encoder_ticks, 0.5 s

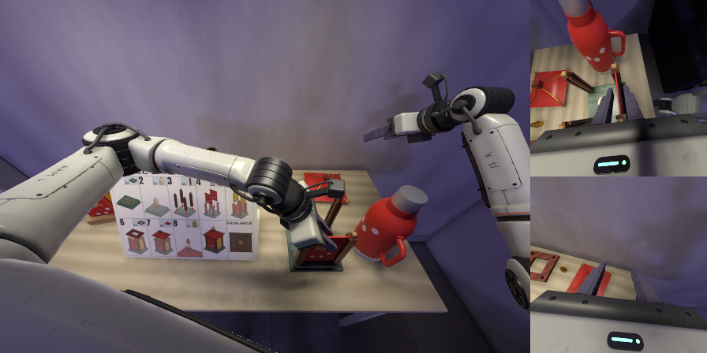R joints 62 19 -29 68 -136 74 -5, 743 -169 264, 64 31 -71, 43 -90 0, 60. L joints 77 30 -89 122 -115 58 23, 382 -62 168, 18 -54 -82, -95 -32 0, 24. Torso joints 394. Base. Camera 147 25 585, 67 22 -71, 31 -95 0
2758,2261,1713,2819,500,2888,1996,60,2929,2391,1035,3431,735,2712,2315,24,394,0,0,2048

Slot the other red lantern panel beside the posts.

2757,2261,1713,2819,499,2887,1996,60,3043,2459,1116,3491,912,2792,2299,34,395,0,0,2048
